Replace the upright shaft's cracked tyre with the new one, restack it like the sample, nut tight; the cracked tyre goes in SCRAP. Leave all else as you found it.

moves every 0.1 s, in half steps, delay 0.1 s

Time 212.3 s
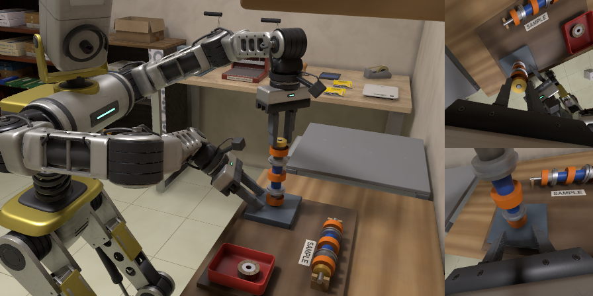C524 R527624461577563491489500401054e466567400 L534586460500600499404500473029e502546523

L503502503501610498500
L503502503501610498500
L503502503501612498500
L503502503501612498500
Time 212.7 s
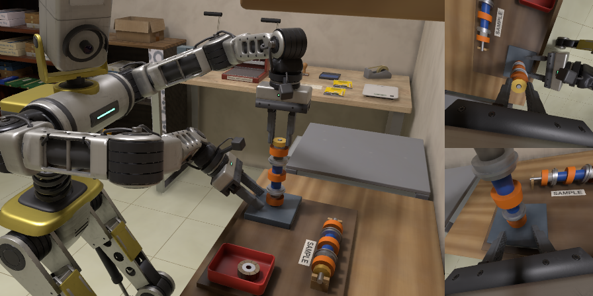C524 R527624461577563491489500401054e466567400 L534586460500600500416500554029e503549523

L504502501500612500500
L504502501500612500500
L504502501500610500500
L504502501501610498500e502500501
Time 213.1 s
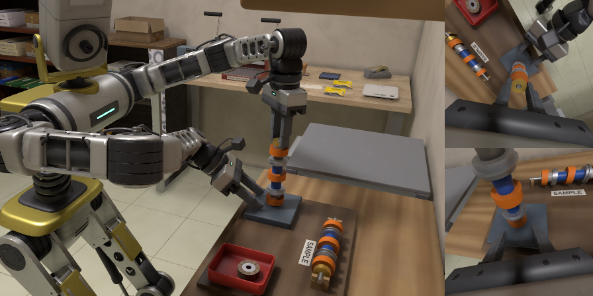C524 R526624461577563491489500401054e466567400 L534586460500600500484500599029e503551522

L504502501501612498500
L504502501500604500500
L504502501500564500500
L504502501500524500500
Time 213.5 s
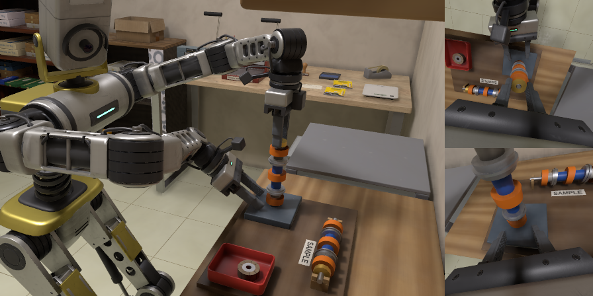C524 R526624461577563491489500401054e466567400 L534586460500600500557500582029e504551523

hold
hold
L503502500500492500513
L503502500500480500500
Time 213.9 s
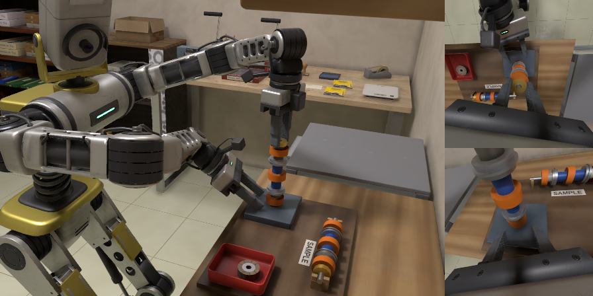C524 R526624461577563491489500401054e466567400 L534586460500600500561500580029e504551523

L503500500500444500500
L501500498500408500500
L501502498500392500500
L501502498500388500500
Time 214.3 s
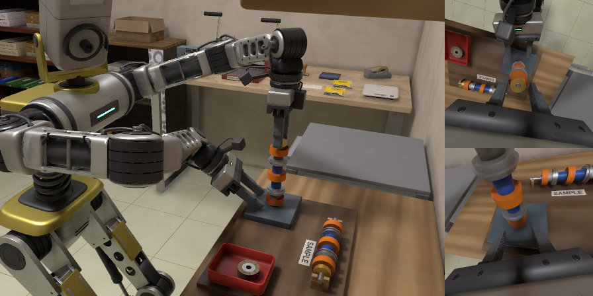C524 R527624461577563491489500401054e466567400 L534586461500600500515500599042e503550523

L503502500500388500500
L501502498500390500500e494488500
L503500500500388500500
L501500498499388502500
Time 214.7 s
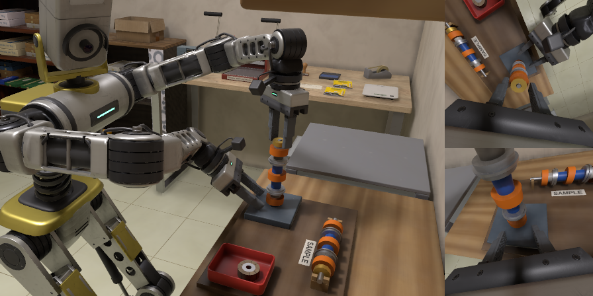C524 R527624461577563491489500401054e466567400 L534586460500600500437500578042e503548523

L501502498499388502500
L503502500500388500500
L503500500500390500500
L503500500500390500500
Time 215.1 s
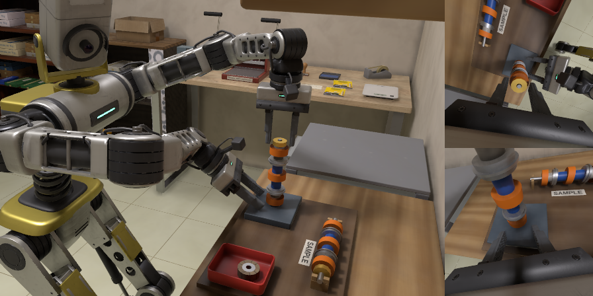C524 R527624461577563491489500401054e466567400 L534586460500600500400500505042e502547523

L503502500500388500500
L500502500500388500500e493484502
L502502501500388500500
L503500500500388500500
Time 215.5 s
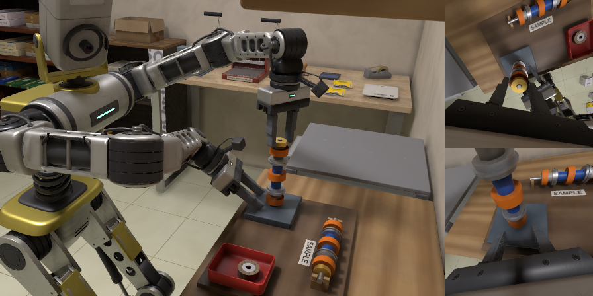C524 R527624461577563491489500401054e466567400 L534586460500600500430500429042e501544523

L501502498500390500500
L501502498500390500500
L501502498500388500500
L503500500500388500500
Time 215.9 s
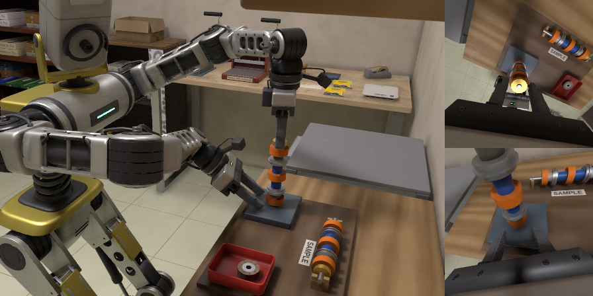C524 R527624461577563491489500401054e466567400 L534586460500600500505500400042e500542522

L502500501500388500500
L503502500500388500500
L501502498500390500500e490484497
L501502498500390500500
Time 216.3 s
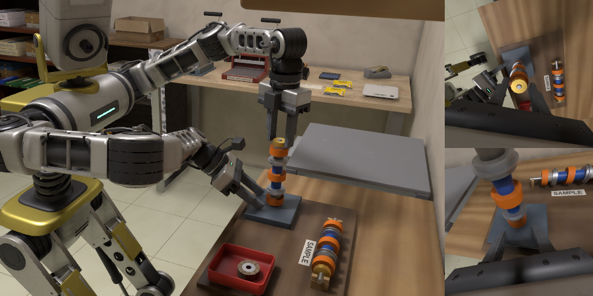C524 R527624461577563491489500401054e466567400 L534586460500600500578500438042e498540522

L500502500500388500500
L503502500499396502500
L503500500500436500500
L503502500500476500500
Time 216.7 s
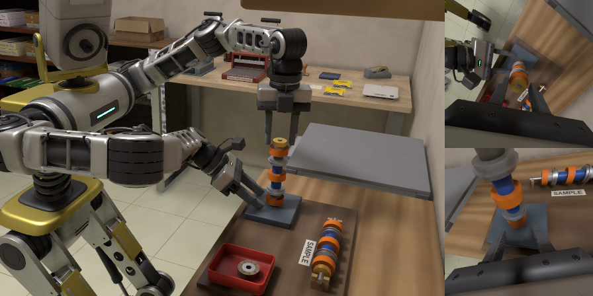C524 R527624461577563491489500401054e466567400 L534586460500600500600500509042e497537521

hold
hold
L501500498500508500460
L501500498500520500460
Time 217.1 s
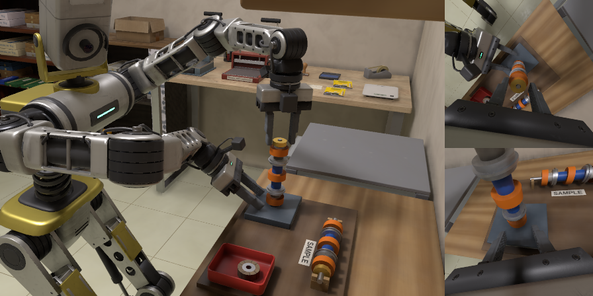C524 R527624461577563491489500401054e466567400 L534586460500600500599500513040e497537521

L503502500500556500471
L503502500500592500500
L503502500500608500500
L503502500500610500500
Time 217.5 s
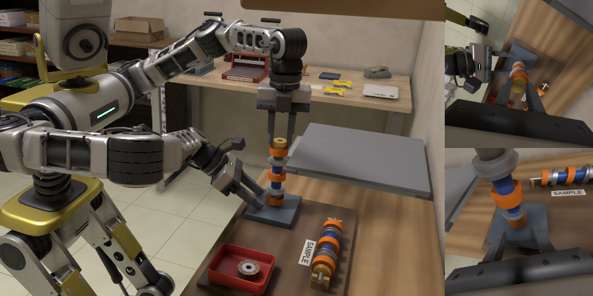C524 R527624461577563491489500401054e466567400 L534586460500600500593500464029e498539522

L503502500500612500500
L503502500500612500500
L503502500500612500500
L502502501500610500500e503506503
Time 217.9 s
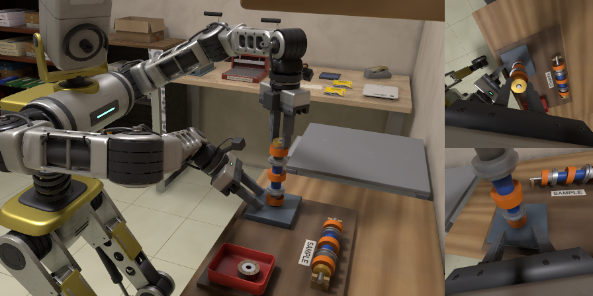C524 R527624461577563491489500401054e466567400 L534586460500600500536500407029e500542523

L502502501500610500500
L502502501500612500500
L502502501500612500500
L502502501501612498500
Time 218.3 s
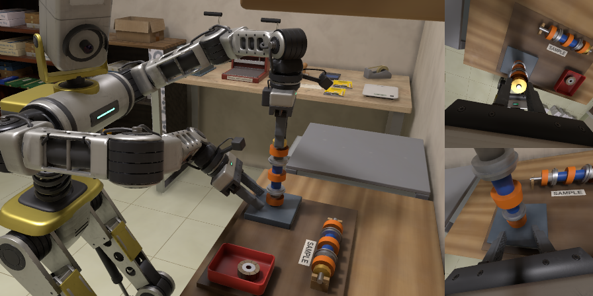C524 R527624461577563491489500401054e466567400 L534586460500600500455500411029e501544523

L502502501501612498500
L502502501501612498500
L502502501501612498500
L503502503501612498500
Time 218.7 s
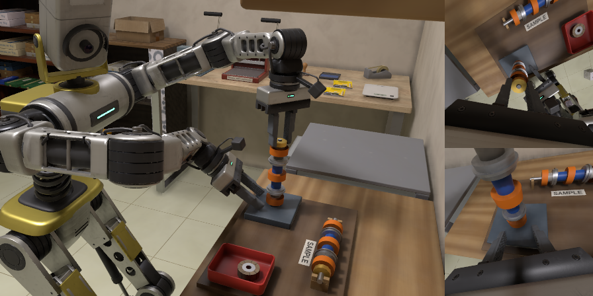C524 R527624461577563491489500401054e466567400 L534586460500600499404500474029e502547523

L503502503501610498500
L503502503501610498500
L503502503501612498500
L503502503501612498500e500500500
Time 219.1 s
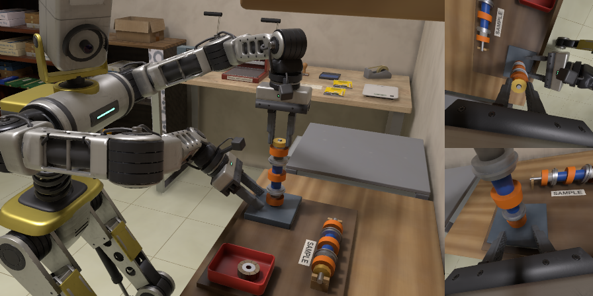C524 R527624461577563491489500401054e466567400 L534586460500600500416500554029e503549523

L504502501501612498500
L504502501501612498500
L504502501500612500500
L504502501500610500500
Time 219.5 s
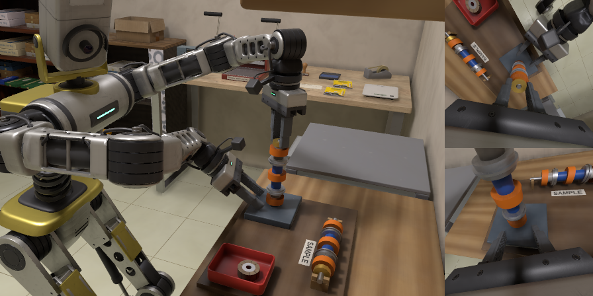C524 R526624461577563491489500401054e466567400 L534586460500600500484500599029e503550523

L504502501501610498500
L504502501501604498500
L504502501501566498500
hold
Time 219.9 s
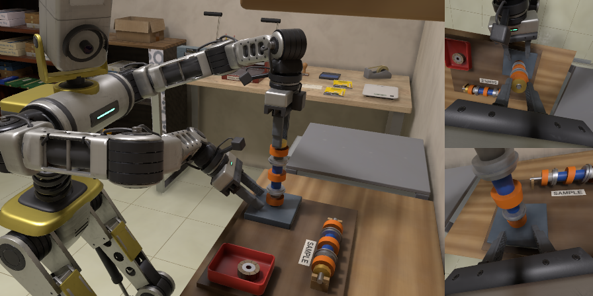C524 R526624461577563491489500401054e466567400 L534586460500600500557500582029e504552523

hold
hold
L503502500501494498513
L503502500501480498500
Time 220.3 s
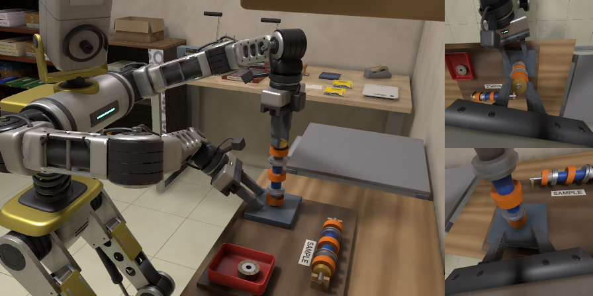C524 R526624461577563491489500401054e466567400 L534586460500600500559500581030e504552523

L503502500500444500500
L501500498500408500500
L503500500500392500500
L501502498500390500500
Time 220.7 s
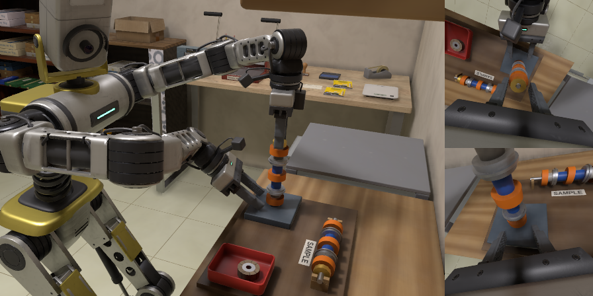C524 R527624461577563491489500401054e466567400 L534586460500600500505500600042e503551523

L503502500500388500500e496488502
L501502498500388500500
L501500498500388500500
L501502498499390502500
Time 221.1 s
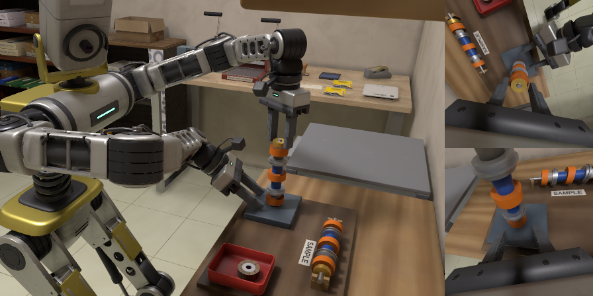C524 R527624461577563491489500401054e466567400 L534586460500600500429500570042e503549522

L503502500499390502500
L502502501500388500500
L502500501500388500500
L503500500500388500500
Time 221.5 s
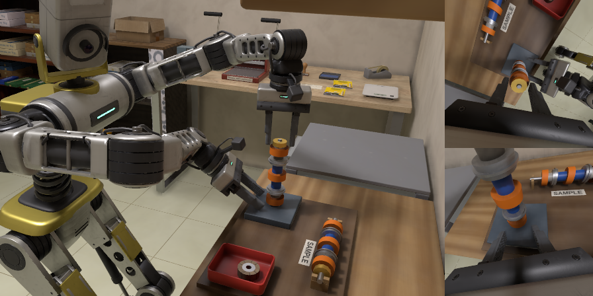C524 R527624461577563491489500401054e466567400 L534586460500600500400500494042e502547523

L503502500500388500500e493484499
L501502498500390500500
L501500498500390500500
L503502500500388500500
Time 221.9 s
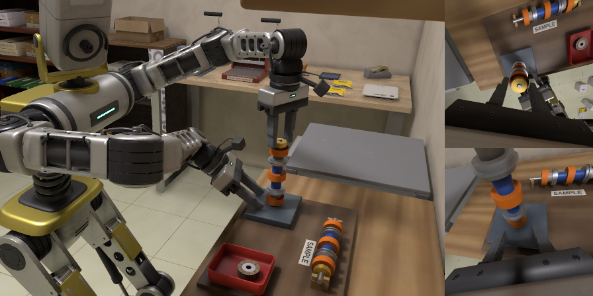C524 R527624461577563491489500401054e466567400 L534586460500600500437500422042e501545523

L503502500500388500500
L500502500500388500500
L501502498500388500500
L503502500500390500500
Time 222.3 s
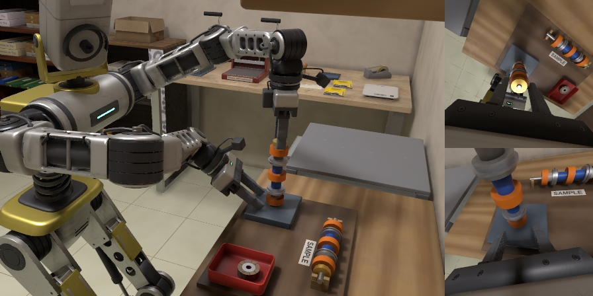C524 R527624461577563491489500401054e466567400 L534586460500600500516500401042e500543523

L503500500500390500500
L500500500500388500500
L501502498500388500500e489484498
L503502500500388500500
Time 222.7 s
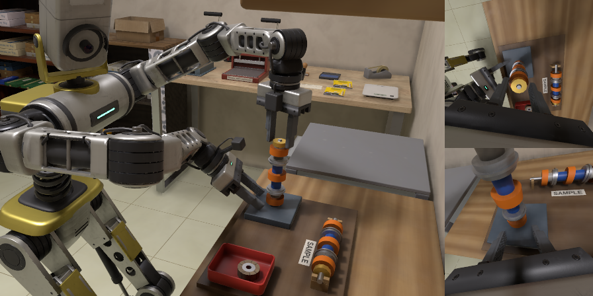C524 R527624461577563491489500401054e466567400 L534586460500600500584500446042e498540522

L503500500500388500500
L503502500500396500500
L503502500500436500500
L501502498499478502500
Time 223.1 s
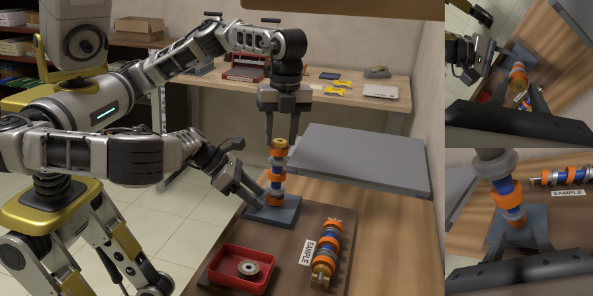C524 R527624461577563491489500401054e466567400 L534586460500600501599500512042e497538521

hold
L502502501500500500500
hold
L503500500
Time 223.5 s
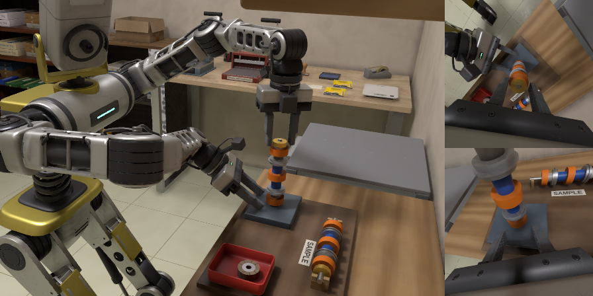C524 R527624461577563491489500401054e466567400 L534586461500600500599500514042e497538522

hold
hold
L501502498500506500460
L501502498500520500460
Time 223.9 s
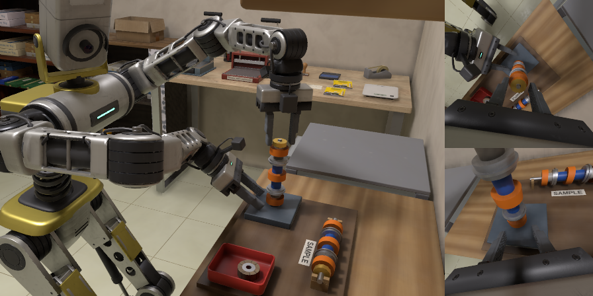C524 R527624461577563491489500401054e466567400 L534586460500600500599500512029e497538521

L503502500500556500471
L503502500500590500500
L503502500500608500500
L503502500500612500500
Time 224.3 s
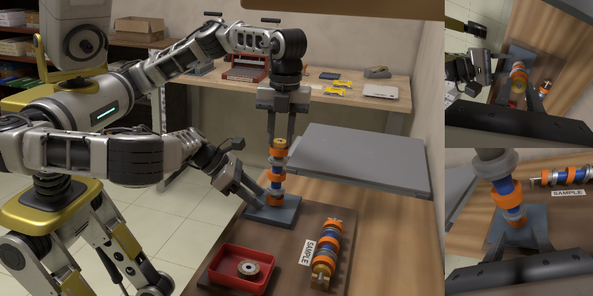C524 R527624461577563491489500401054e466567400 L534586460500600500589500455029e498540522

L503502500500612500500
L503502500500610500500
L503502500500610500500
L503502500500612500500e504506501
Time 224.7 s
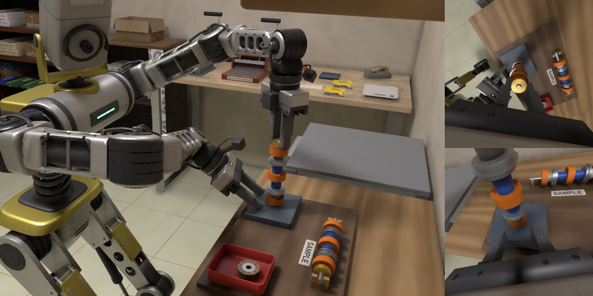C524 R527624461577563491489500401054e466567400 L534586460500600500527500404029e500543523

L502502501500612500500
L502502501500612500500
L502502501500612500500
L502502501501612498500
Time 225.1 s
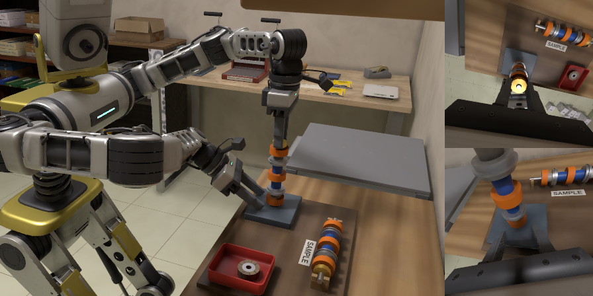C524 R527624461577563491489500401054e466567400 L534586460500600499446500416029e501545523

L502502501501612498500
L502502501501612498500
L502502501503612500500
L502502501501612498500
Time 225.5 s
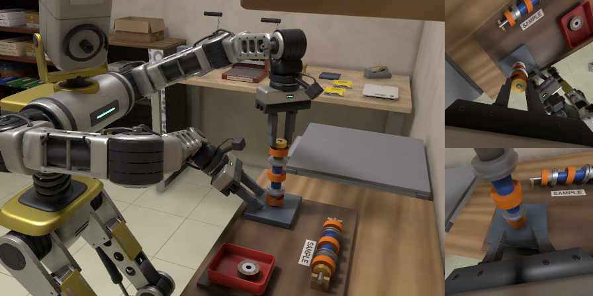C524 R527624461577563491489500401054e466567400 L534586460500600500401500484029e502547523

L502502501501612498500
L503502503500612500500
L503502503500612500500
L504502501501612498500e500502500
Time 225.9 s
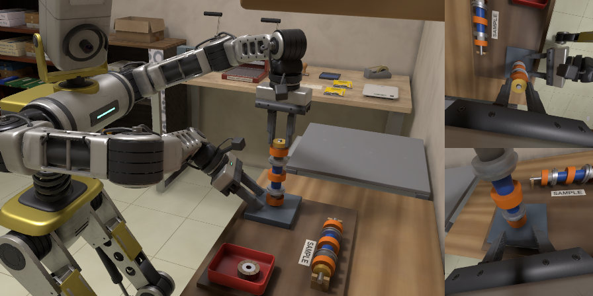C524 R526624461577563491489500401054e466567400 L534586460500600500421500562029e503549523

L504502501501612498500
L504502501501608498500
L504502501500584500500
L504502501500558500500
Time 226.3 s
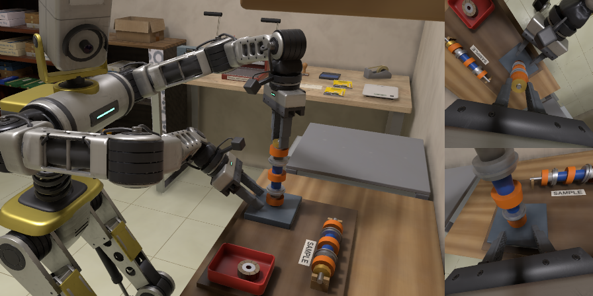C524 R526624461577563491489500401054e466567400 L534586460500600500482500598029e503550523

R503502500500500500500 L503502500500486500500
hold
hold
hold
